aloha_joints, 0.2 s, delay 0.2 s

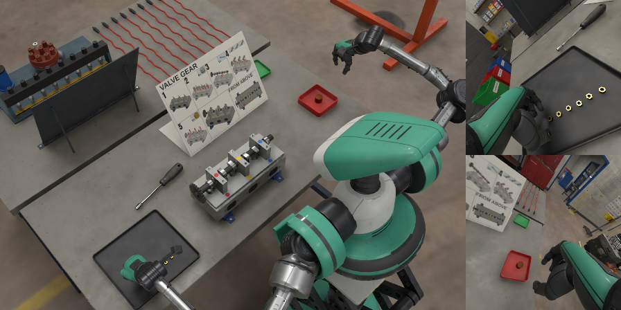R joints 110 87 -75 114 -103 86 -140, 472 -399 250, 0 0 -100, 97 -25 0, 23, tips 15 21 125, 15 73 125, 6 44 74, -10 40 66, -21 39 59. L joints 123 119 -116 110 78 -53 0, 376 548 29, 0 -1 -100, -99 -11 0, 8, tips 18 -31 106, 18 -63 107, 6 -44 74, -10 -40 66, -21 -39 60. Torso joints 226. Base. Camera -263 698 1404, 47 -38 -80, -65 -76 -2
[2.142, 2.082, -2.029, 1.929, 1.353, -0.925, 0.006, 0.08, 0.018, -0.031, 0.106, 0.018, -0.063, 0.107, 0.006, -0.044, 0.074, -0.010, -0.040, 0.066, -0.021, -0.039, 0.060, 1.919, 1.514, -1.316, 1.991, -1.798, 1.497, -2.441, 0.24, 0.015, 0.021, 0.125, 0.015, 0.073, 0.125, 0.006, 0.044, 0.074, -0.010, 0.040, 0.066, -0.021, 0.039, 0.059, 0.226, 0.000, 0.000, 0.000]

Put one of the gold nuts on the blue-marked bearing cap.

[2.135, 2.080, -2.044, 1.925, 1.349, -0.902, 0.008, 0.08, 0.017, -0.030, 0.106, 0.018, -0.064, 0.108, 0.006, -0.044, 0.074, -0.010, -0.040, 0.067, -0.021, -0.039, 0.060, 1.919, 1.514, -1.315, 1.991, -1.798, 1.498, -2.441, 0.24, 0.015, 0.021, 0.125, 0.015, 0.073, 0.125, 0.006, 0.044, 0.074, -0.010, 0.040, 0.065, -0.021, 0.039, 0.060, 0.226, 0.000, 0.000, 0.000]
